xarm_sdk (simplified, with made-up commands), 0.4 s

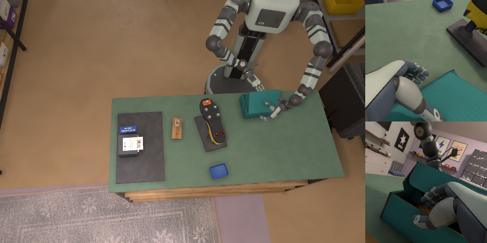R 447 50 88, 24 65 -72, 80 29 53, 29, tips 12 18 104, 18 60 106, 3 60 105, -11 62 102. L 608 54 107, -37 -75 -55, -80 -4 60, 72, tips 2 9 101, 18 -75 105, 3 -76 105, -11 -76 102. Base. Camera 1338 -398 1492, -39 -1 -92, -14 99 5
right.set_servo_cartesian([446.7, 49.7, 88.0, 143.9, -26.5, 128.0])
right.set_gripper_position(306)
right.move_thumb(12.3, 18.4, 104.5)
right.move_index(17.8, 60.4, 105.6)
right.move_middle(3.0, 59.6, 105.4)
right.move_ring(-10.6, 61.7, 102.0)
left.set_servo_cartesian([608.3, 53.7, 106.6, 132.6, -36.0, -54.6])
left.set_gripper_position(760)
left.move_thumb(1.5, 9.2, 101.3)
left.move_index(18.1, -75.4, 105.2)
left.move_middle(3.4, -75.7, 105.2)
left.move_ring(-10.8, -75.9, 102.2)
base.move(0.0, 0.0, 0.0)

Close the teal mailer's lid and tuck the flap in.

right.set_servo_cartesian([447.7, 49.9, 89.5, 145.6, -26.9, 127.3])
right.set_gripper_position(310)
right.move_thumb(12.3, 17.7, 104.8)
right.move_index(17.2, 60.7, 104.8)
right.move_middle(2.9, 59.8, 105.4)
right.move_ring(-10.5, 62.6, 101.9)
left.set_servo_cartesian([600.6, 52.7, 105.3, 140.8, -39.4, -59.7])
left.set_gripper_position(660)
left.move_thumb(12.9, -1.7, 103.1)
left.move_index(18.1, -75.6, 105.1)
left.move_middle(3.4, -75.9, 105.2)
left.move_ring(-10.8, -76.1, 102.2)
base.move(0.0, 0.1, 0.0)
